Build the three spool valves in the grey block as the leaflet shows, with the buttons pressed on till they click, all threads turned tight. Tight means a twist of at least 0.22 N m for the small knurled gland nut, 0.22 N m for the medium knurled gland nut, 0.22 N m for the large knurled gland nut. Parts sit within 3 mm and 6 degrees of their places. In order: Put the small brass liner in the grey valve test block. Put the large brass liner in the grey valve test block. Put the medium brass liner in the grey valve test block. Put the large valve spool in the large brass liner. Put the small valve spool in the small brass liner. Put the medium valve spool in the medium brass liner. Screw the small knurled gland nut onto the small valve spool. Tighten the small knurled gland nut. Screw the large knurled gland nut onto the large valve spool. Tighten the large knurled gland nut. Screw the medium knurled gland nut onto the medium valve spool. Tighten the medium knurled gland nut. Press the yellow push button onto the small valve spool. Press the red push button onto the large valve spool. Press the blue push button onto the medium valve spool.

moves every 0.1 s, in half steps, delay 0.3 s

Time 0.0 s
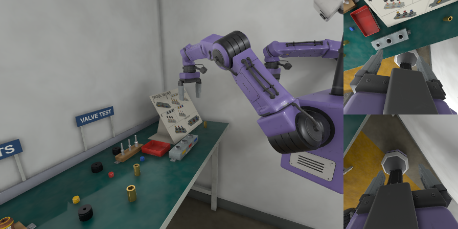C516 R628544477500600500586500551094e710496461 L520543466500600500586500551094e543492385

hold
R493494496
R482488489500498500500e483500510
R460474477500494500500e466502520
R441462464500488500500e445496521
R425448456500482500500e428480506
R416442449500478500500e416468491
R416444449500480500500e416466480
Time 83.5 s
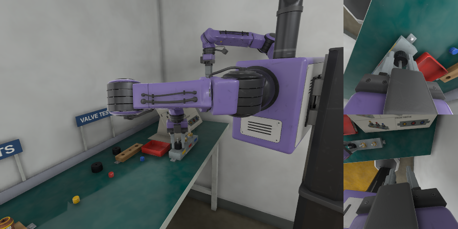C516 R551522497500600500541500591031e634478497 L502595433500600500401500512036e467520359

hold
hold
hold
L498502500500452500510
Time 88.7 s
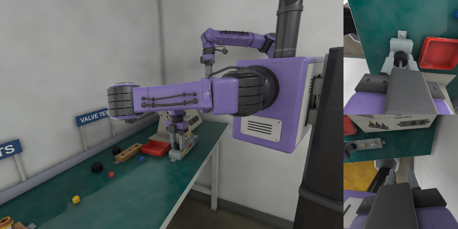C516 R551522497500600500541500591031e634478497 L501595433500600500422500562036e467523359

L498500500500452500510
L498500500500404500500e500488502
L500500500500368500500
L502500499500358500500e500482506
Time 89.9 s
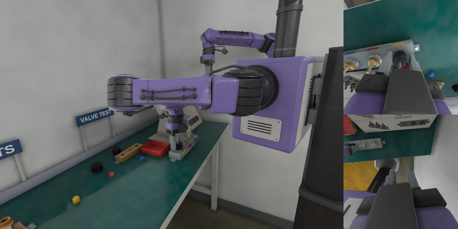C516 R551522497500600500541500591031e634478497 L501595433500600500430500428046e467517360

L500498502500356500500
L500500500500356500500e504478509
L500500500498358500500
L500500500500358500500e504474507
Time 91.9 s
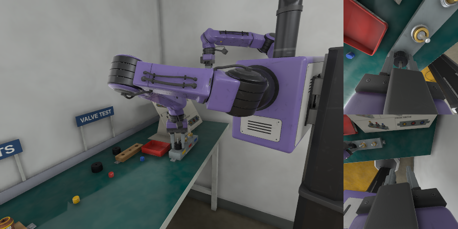C516 R551522497500600500541500591031e634478497 L502595434500600500598500480036e469506364

L497500497500644500500
L497500497500644500500e495526486
L497500497500644500500
L496500499502644500500e497524489
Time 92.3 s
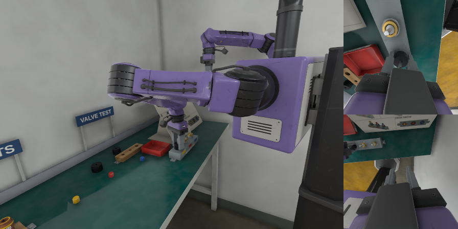C516 R551522497500600500541500591031e634478497 L502595434500600500549500413036e468511362

L496500499502644500500
L496500499502642500500e497526487
L496500499502642500500
L496500501502642500500e498524491
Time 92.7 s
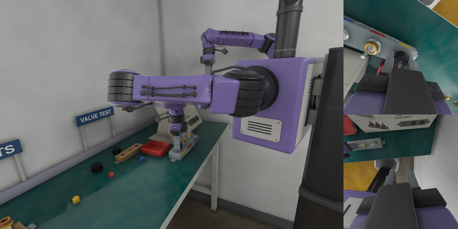C516 R551522497500600500541500591031e634478497 L502595433500600500464500407036e468515361

L496500501500644500500
L496500501500644500500e499524489
L496500501500644498500
L496500501500634498500
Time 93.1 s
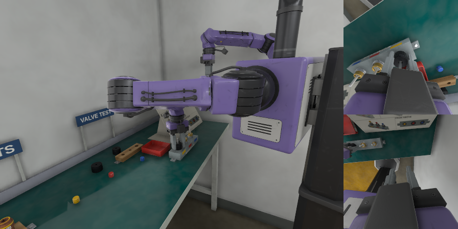C516 R551522497500600500541500591031e634479497 L502595433500600500406500467036e467519360

L498500501500594498500
L498500501500548498500
hold
hold
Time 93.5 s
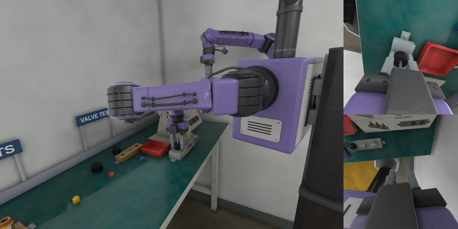C516 R551522497500600500541500591031e634479497 L501595433500600500413500550036e467522359

hold
L500500500500448500510e500500500
L500500500500398500500
L500500500500362498500e501488504
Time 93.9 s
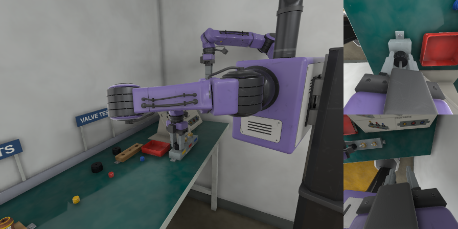C516 R551522497500600500541500591031e634479497 L501595433500600500426500567036e467523359

L502500500500354498500
L502500500500354500500e499482506
L502500499500352500500
L500500500500352500500e502480509
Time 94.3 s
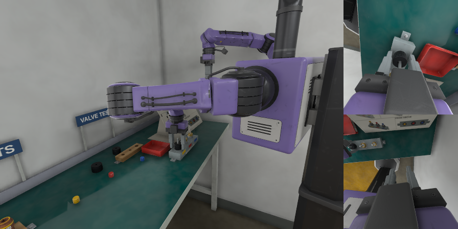C516 R551522497500600500541500591031e634479497 L501595433500600500404500526046e467521359

L502500500500352500500
L502500500500354500500e502480509
L502500500500352500500
L500500500500352500500e502482507
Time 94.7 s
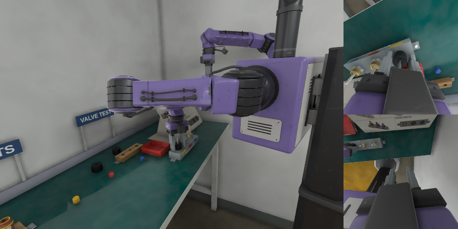C516 R551522497500600500541500591031e634478497 L501595433500600500419500441046e467518360

L500498502500352500500
L500500502500352500500e502480507
L500498502500352500500
L500500500500352498500e504474507
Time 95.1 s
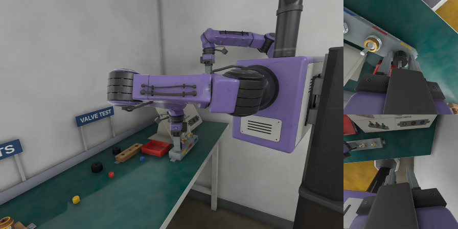C516 R551522497500600500541500591031e634478497 L502595433500600500496500400046e468514361

L498498500500354498500e506476510
L500500500499354498500
L500500500498352500500e507476514
L498500500498352500500
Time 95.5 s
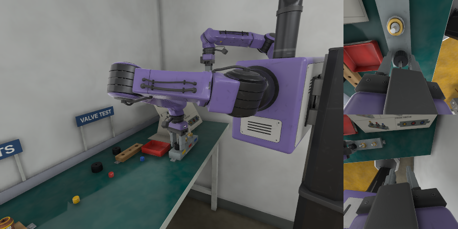C516 R551522497500600500541500591031e634478497 L501595434499600500575501434046e468509363

L500500500500352500500e508472510
L498498500500352500500
L500498500500368500500e510472511
L500500500500450500500
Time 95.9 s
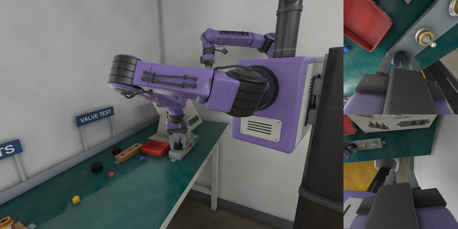C516 R551522497500600500541500591031e634478497 L501596434500600500598500518046e469505365

L500500500500544500479e495514495
L500500500500614500500
L500500500500638500500e490532489
L500500498500644500500
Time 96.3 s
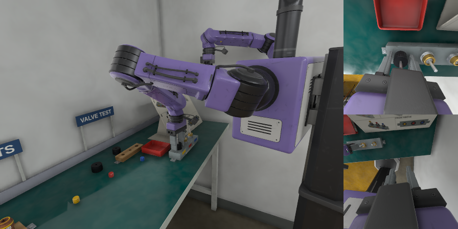C516 R551522497500600500541500591031e634478497 L501595434500600500561500579046e471500367

L500500498500642500500e491534487
L499500498500642500500
L499500498500644500500e493532488
L499500498500644500500
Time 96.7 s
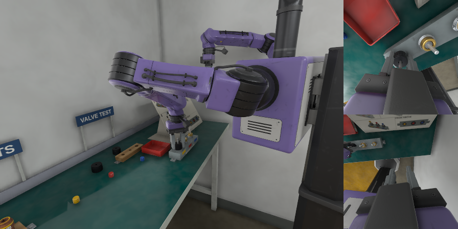C516 R551522497500600500541500591031e634478497 L501595434500600500598500518036e470504365

L499500498500644500500e495528488
L499500498500642500500
L497500497500642500500e495528486
L497500497500642500500
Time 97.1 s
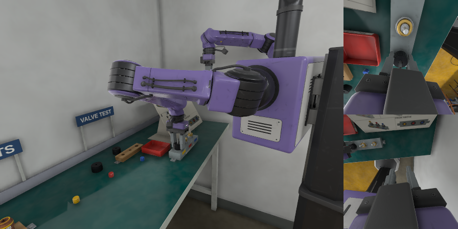C516 R551522497500600500541500591031e634478497 L502595434500600500570500429036e468510363

L497500497500644500500
L496500499500644500500e497526489
L496500499500644500500
L496500499500642500500
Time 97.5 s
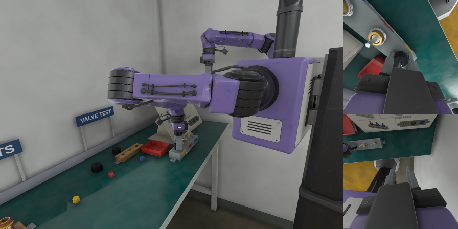C516 R551522497500600500541500591031e634479497 L502595434500600500502500400036e468514362

L496500499500642500500e498520491
L496500499500642500500
L496500499500644500500e500524492
L496500501500644500500
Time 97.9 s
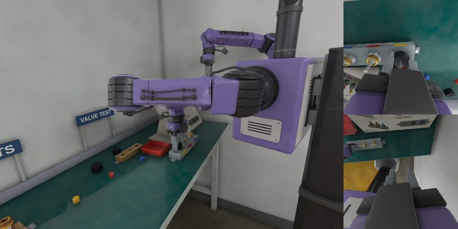C516 R551522497500600500541500591031e634479497 L502595433500600500425500434036e467518360

L496500501500636500500e500524492
L496500501500594500500
L498500500500550500500
hold
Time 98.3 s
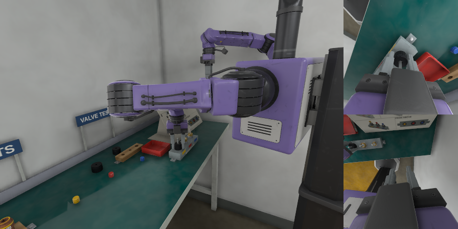C516 R551522497500600500541500591031e634479497 L501595433500600500401500515036e467521359

hold
hold
L498502500500502500512
hold
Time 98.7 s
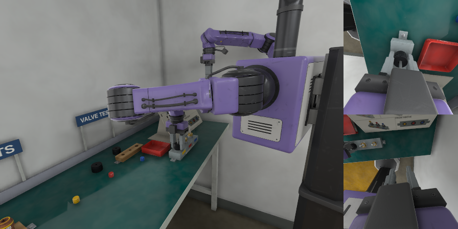C516 R551522497500600500541500591031e634478497 L501595433500600500415500553036e467523358

hold
hold
L502498500
L502490500
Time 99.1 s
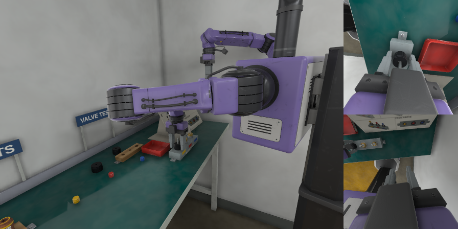C516 R551522497500600500541500591031e634478497 L501596433500600500415500553048e467523358

L500478500
L500464500
L498450500
L494430499500492500500
L485414496500480500516
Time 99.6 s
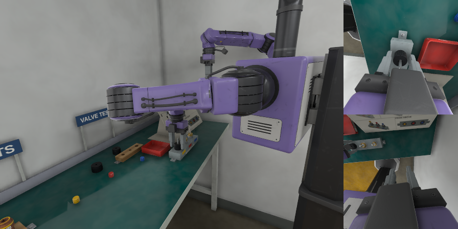C516 R551522497500600500541500591031e634478497 L501594433500600500416500554048e467522358

L457414489500456500500e501456465
L426428481498434500500e502466453
L399460474498416500500e501484438
L384488470500406500500
